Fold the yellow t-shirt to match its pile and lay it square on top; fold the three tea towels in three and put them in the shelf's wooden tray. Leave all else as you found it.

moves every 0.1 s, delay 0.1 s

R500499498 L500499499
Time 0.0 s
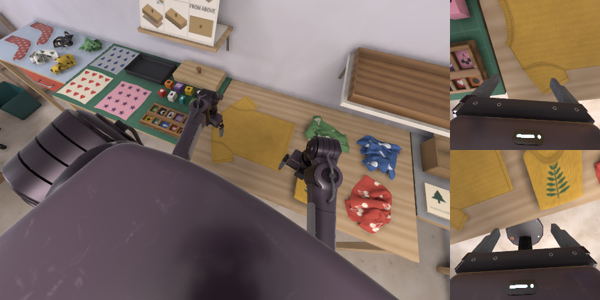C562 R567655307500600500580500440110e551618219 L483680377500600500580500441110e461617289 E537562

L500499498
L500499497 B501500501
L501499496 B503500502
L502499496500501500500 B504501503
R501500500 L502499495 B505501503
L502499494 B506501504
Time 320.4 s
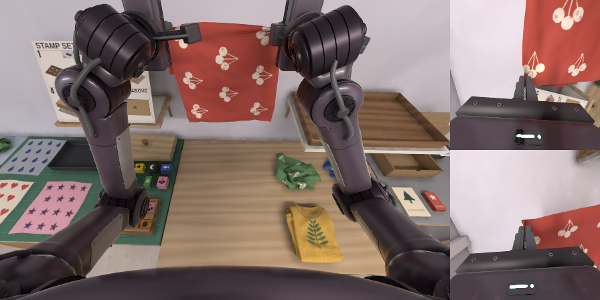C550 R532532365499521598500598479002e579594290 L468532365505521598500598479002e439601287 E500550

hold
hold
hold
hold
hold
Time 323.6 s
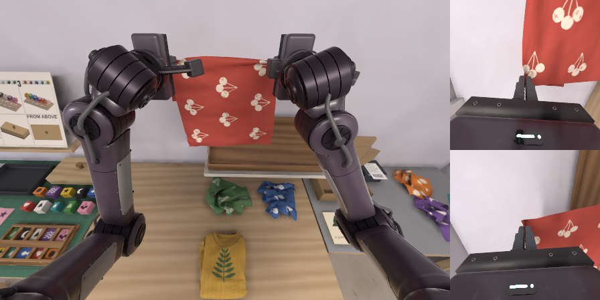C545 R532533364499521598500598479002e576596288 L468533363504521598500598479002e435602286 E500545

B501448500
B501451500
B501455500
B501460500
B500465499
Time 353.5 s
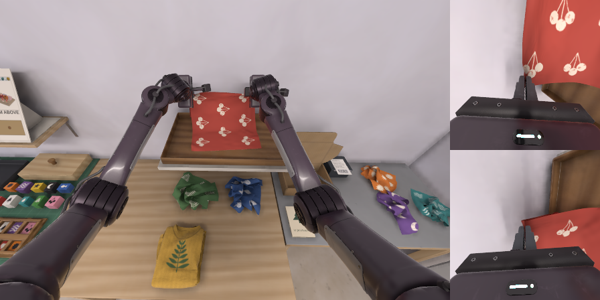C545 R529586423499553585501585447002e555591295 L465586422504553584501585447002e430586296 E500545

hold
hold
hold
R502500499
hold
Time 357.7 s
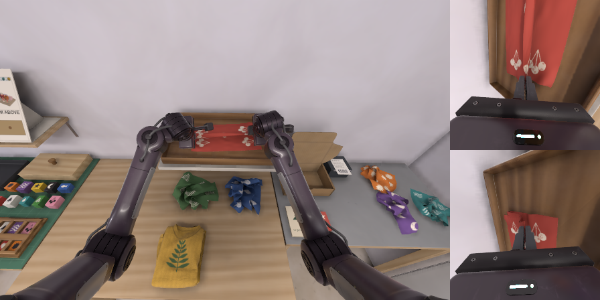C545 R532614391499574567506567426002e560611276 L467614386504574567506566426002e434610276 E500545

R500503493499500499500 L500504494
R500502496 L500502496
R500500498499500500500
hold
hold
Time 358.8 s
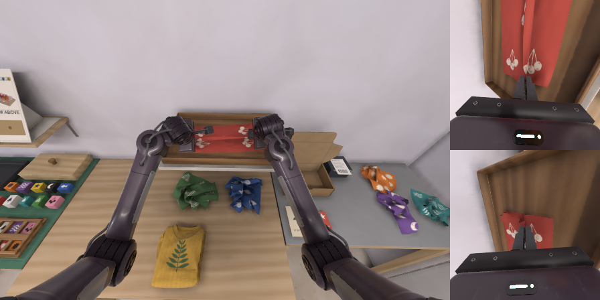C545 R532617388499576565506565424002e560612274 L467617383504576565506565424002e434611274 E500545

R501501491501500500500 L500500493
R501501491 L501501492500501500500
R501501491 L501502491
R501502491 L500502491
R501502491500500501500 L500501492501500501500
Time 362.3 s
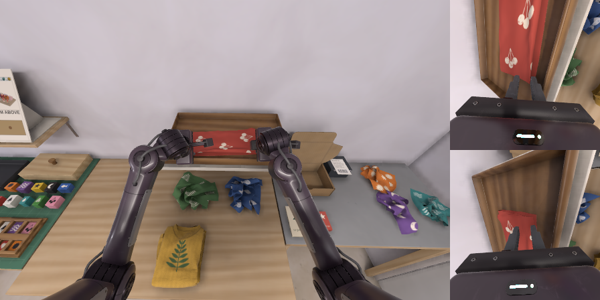C545 R533616374499575566505566425024e565618264 L468616370505575566505566425024e435617264 E500545

R501490491502500500500 L500490491501500501503
R502489490 L499489491501500500500
R503487490501500500504 L499487491502500500500
R504485490502500500500 L499486490
R504484488502500500505 L498484489501500500500
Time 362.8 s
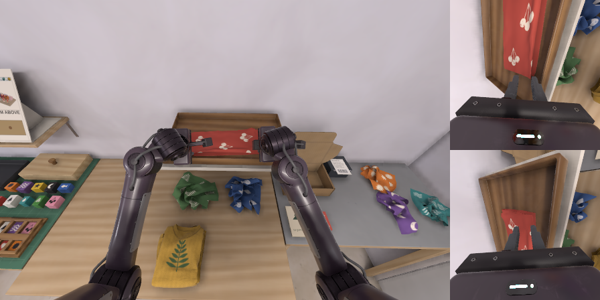C545 R534610369499573568505568427024e566618262 L468610366504573568504568427027e439618262 E500545

R505483487 L499482489501500500500
R506481487501500500506 L499481488502500500503
R506480486 L499480487
R505481486501500500500 L498481488
R503487491 L498487492501499500500
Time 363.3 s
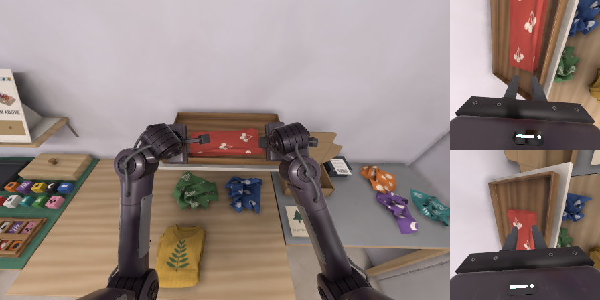C545 R537600362499572570505570429030e567619261 L467600360505571570504570429028e449619260 E500545

hold
L499500499500500500500
L499500500
hold
hold
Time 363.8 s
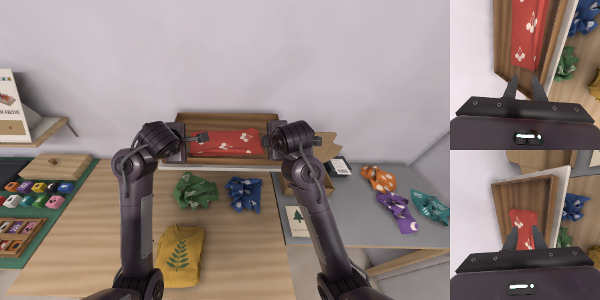C545 R537598361499571570505570429030e567619261 L467598359504571570505570429030e453619260 E500545

hold
hold
hold
R499499500
hold
hold
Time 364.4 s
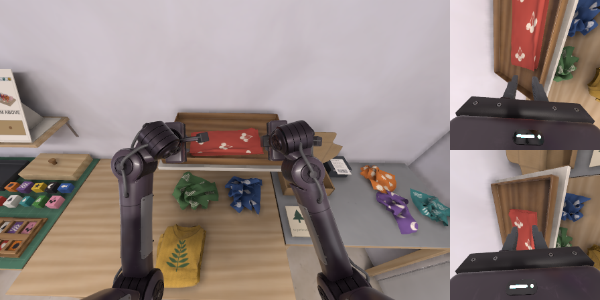C545 R537598362499571570505570429030e567619261 L467598359504571570505570429030e453619260 E500545

hold
R500500491e501501495 L500499492500500500503
R500500484501500499504e504503490 L501499486500499499504
R500500480e506503488 L501500482
R500501478500499499506e507503488 L500501481500499499506
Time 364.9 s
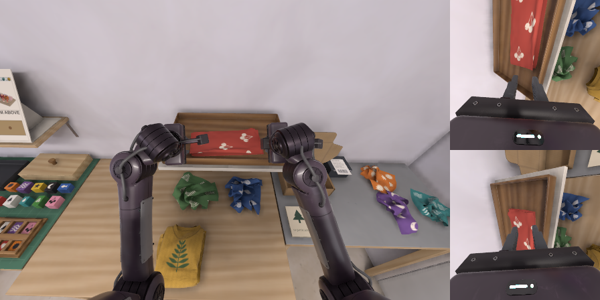C545 R537599358499571571505571429030e568619258 L467598356504571570505570429030e453620258 E500545

R499502478e508503487 L500502480500499499500
R499503479500499499507 L500503481500499499503
R500504480500499498500 L500504482500499499500
R500505481500498498500 L500506482500499499500
R500507483499498499500 L501508484498499498500
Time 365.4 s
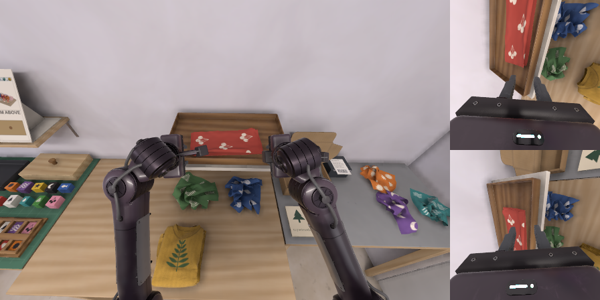C545 R537600348499571571508571430039e574621251 L467600347504571571508570429039e454622249 E500545

R499510485497499499500 L501510486496498498503
R500516487495499498500 L502516487495498498500
R500523489493498498504 L503523489494498499500
R499529489493497498500 L504529489493498498500
R499532490493498498500 L505532490492498498500
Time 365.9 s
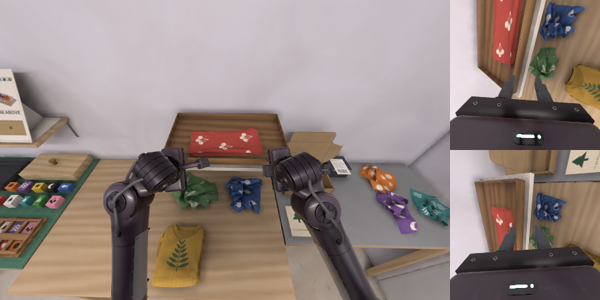C545 R537608340499576566512565425039e575622243 L468608340504576565513565425042e452624242 E500545

R500533491493498498500 L506533491493498498500
R500532493493498499505 L507533493493498498503
R499530495493497498500 L507530495493498498500
R499526498494497498500 L507526498494498499500
R500523500495496498500 L507523499495497499500
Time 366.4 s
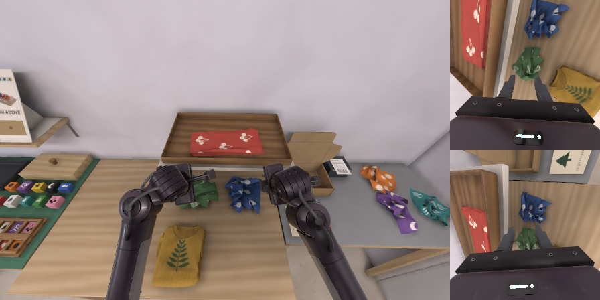C545 R537626337499584555518554418044e574623235 L472626336505584554518553417042e446625237 E500545

R500522501495495497500 L508521500495497498500
R499519501496495497500 L508519501495498498500
R500517502497495497500 L508517501496498498500
R500515503497495497500 L509515501497498499500
R500514504497496498503 L508514502497498499500
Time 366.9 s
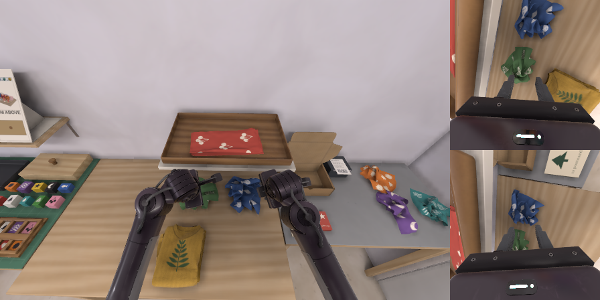C545 R537638338499588547528546416044e570623234 L476638337505588547524544414045e442624239 E500545

R500512504497497498500 L506512503497498499500
R499509504497497498500 L505510503498498499500
R499505502 L504505501499499499500
R500501499500499500503
L500499498
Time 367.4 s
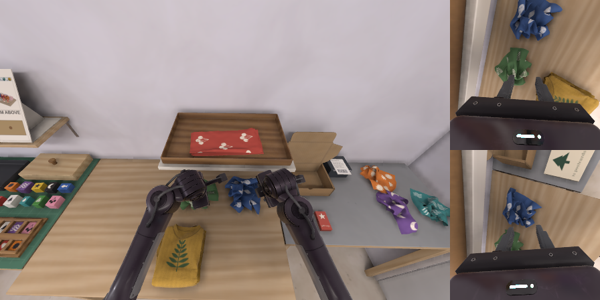C545 R537644340500591542535540415047e567624236 L480644338505590543527540412045e440624242 E500545

hold
hold
hold
hold
hold
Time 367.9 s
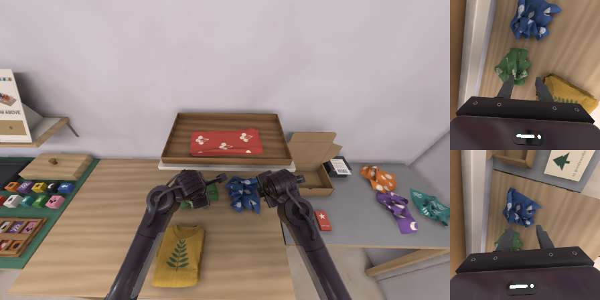C545 R537644340499590543535540415047e567624236 L480644338505590543527540412045e440624242 E500545

hold
R500502499e498503502 L500502498e502503502
R500509499e498509502 L500508499e502509502
R500515499e498516502 L499515500e501516502
R500520499e499520501 L499521499e500520501
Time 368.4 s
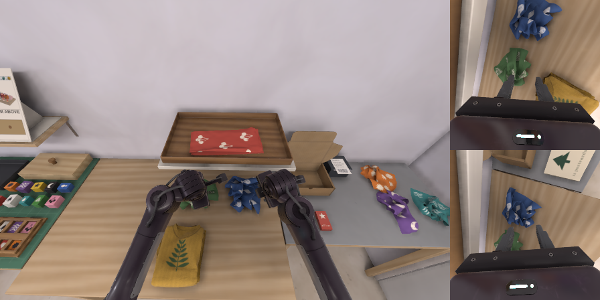C545 R537644340499590543535540415047e567624236 L480644338505590543527540412045e440624242 E500545

R499524499e500521501 L500525499e496521501
R499525499e501521500 L500525499e495520502
R500522499e500520501 L500522499e499520502
R500520498e499520501 L500519499e501520501
R500519498e499520501 L500519499500500500500e501520501
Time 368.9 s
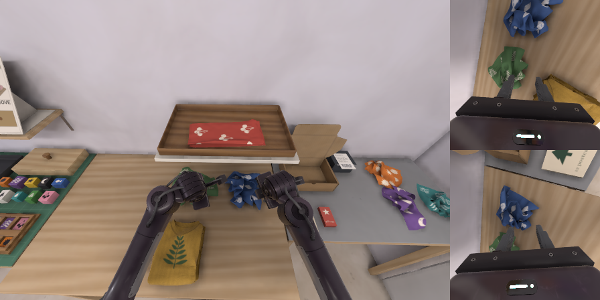C545 R537646340499590543535540415047e567624235 L480646338505590542527540412045e438624242 E500545

R500519499e499520502 L500519498e501520501
R500519499e499520502 L500519498e501520501
R500519499e499520502 L500519499e501520501
R500518499e499520502 L500518499e502520501
R500519499e499520502 L500518499e502520501
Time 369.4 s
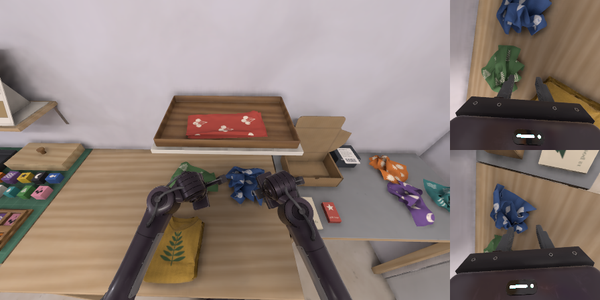C545 R537646340499590543535540415047e567624235 L480646338505590542527540412045e438624242 E500545

R500519499e499520502 L500519499e501520502
R500519499e499520502 L500520499e501520502
R499517499e498520502 L499517500e503520501
R499513499e497520503 L500513499e507520501
R500507499e497513503 L500507499e506513501
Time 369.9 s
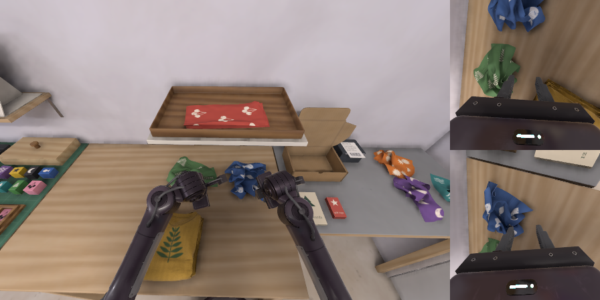C545 R537646340499590543535540416047e567624236 L480645338505590542527540412045e439624242 E500545

hold
hold
hold
R500500499
hold
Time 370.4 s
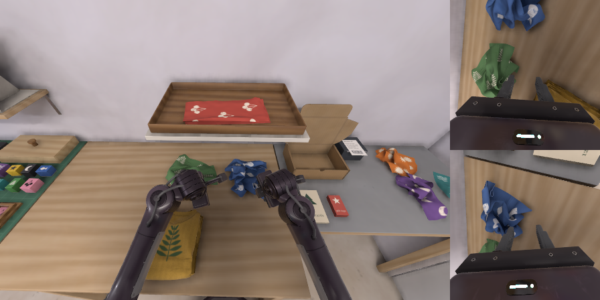C545 R537644340499590543535540415047e566624236 L480644338505590542527540412045e441624242 E500545

E500507
E500524
E500539
E500541
hold
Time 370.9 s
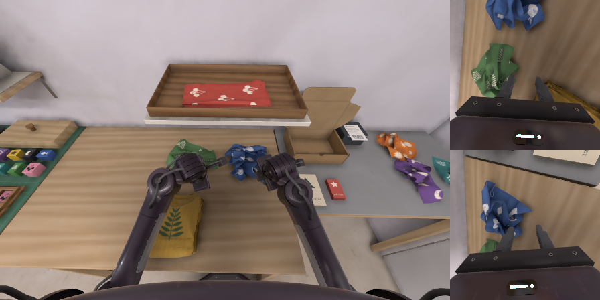C551 R537642342499590543535540415047e566622238 L480642340505590542527540412045e440622244 E500551

hold
hold
hold
hold
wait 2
R498500499500497499500 L499499499
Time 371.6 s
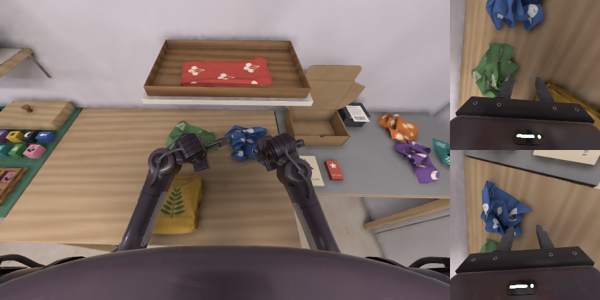C555 R537641343499590543535540415047e566621239 L480641341505590542527540412045e440621245 E500555

R496501499501494497500 L497499499500499499500
R496501499501492497500 L496500499500498499500
R496501500501491497500 L496500499500498499500
R494501500501490496500 L495500500500498499500
R493502500501490496500 L495500500500498499500
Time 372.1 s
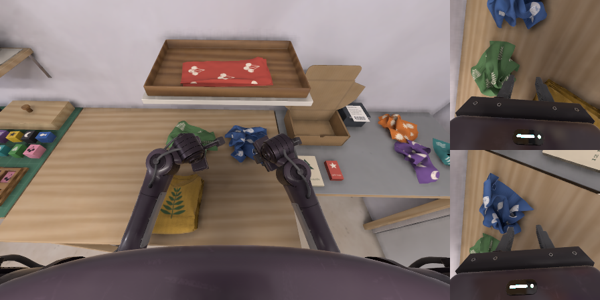C555 R535642343498590544548539422047e566621239 L478641342505590542530539413045e441621245 E500555

R493502500501489496500 L495500500500498499500
R493502501501488495500 L495499499500498499500
R492502501502488495500 L495499499500498499500
R491503501502487495500 L494500500500497498500
R491503502501487495500 L494500500500497498500
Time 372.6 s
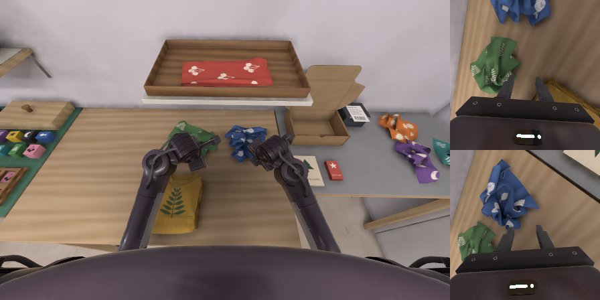C555 R531643344497589546568536436047e568621240 L475641342505590542534538414045e441621243 E500555

R490503503501487495500 L494500500500498499500
R489503503502486495500 L493500500500498499500
R489503503502485495500 L493500500500497498500
R489504503501485494500 L494499500500497498500
R488504504501485494500 L494499500500497499500
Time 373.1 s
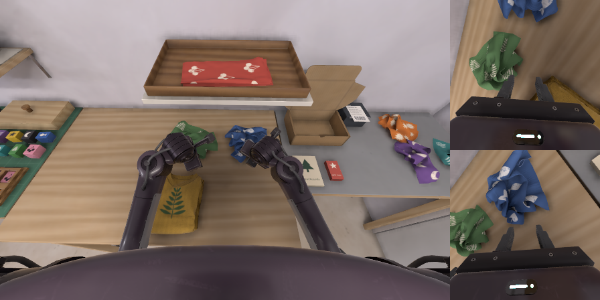C555 R525645346493588546586529457047e568620243 L472641342506590542540537416045e443621242 E500555

R488504505502485494500 L493500500500497499500
R487504505502484494500 L492500500499497498500
R487504505502484494500 L493500500499497498500
R487504505502484494497 L493500500500497498500
R487505506502484495500 L493500500500497498500
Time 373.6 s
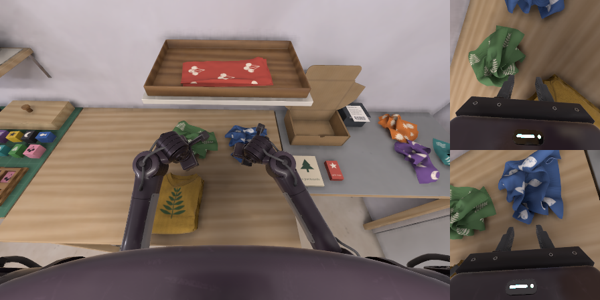C555 R518648349490588547597519486047e568620248 L468642343507591542546534418045e445621240 E500555

R485505507502483496500 L493500500500497499500
R484505509502483496500 L493500500500497499500
R484505510502483496500 L492500500500496498500
R483505511502483496500 L493500500500496498500
R483505511502484496500 L494500500500497499500
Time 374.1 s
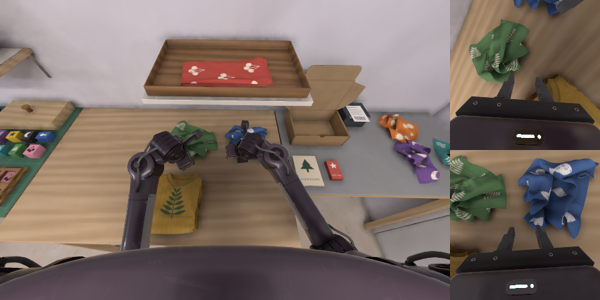C555 R510651355482587545598510519044e567618255 L464642343507590542552533421045e447621239 E500555

R484505512502484496500 L494499500500498499500
R484505512502484496500 L493499500500497498500
R486505511502485497500 L494500500500497498500
R487505510502487497500 L494500500500497499500
R487504509501489498500 L494500500500498499500
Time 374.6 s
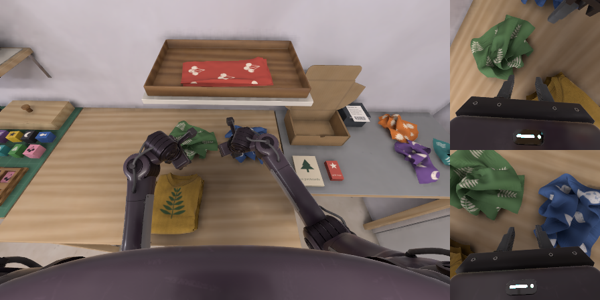C555 R501655361475587542588502547044e564615266 L460642344507590542557531424045e449621239 E500555

R487504509500490499500 L494499500500498499500
R488504509500491500500 L495499500500497498500
R489504508500492500500 L495499500
R490503508500493500500 L495500499500498499500
R491503507500493499500 L495500499500498499500
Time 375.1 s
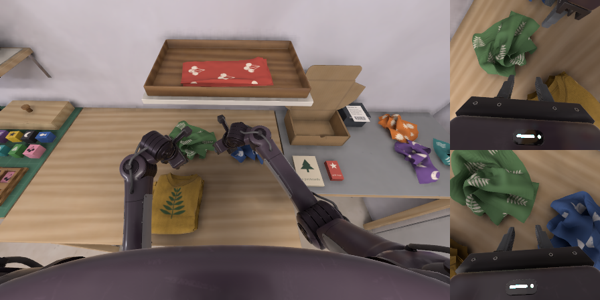C555 R494658367470588537579501562044e560611274 L457642344508590542561529426045e451621238 E500555

R491503506499494499500 L496499500500498499500
R492502506500494500500 L497499500500498499500
R493502506500494500500 L497500500
R495502505500495500500 L497500499500499499500
R497500502
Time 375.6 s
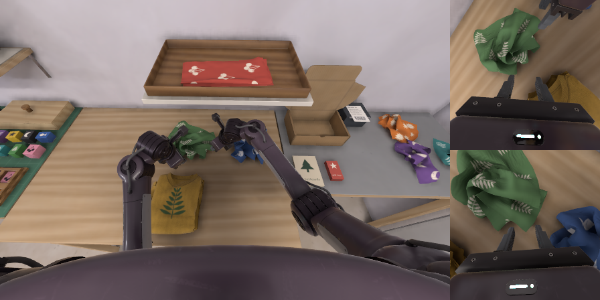C555 R490660371467588533571500571044e557607281 L455642345508590542564528429045e453621238 E500555

hold
hold
hold
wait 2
R501499500 L500499500
L501499500
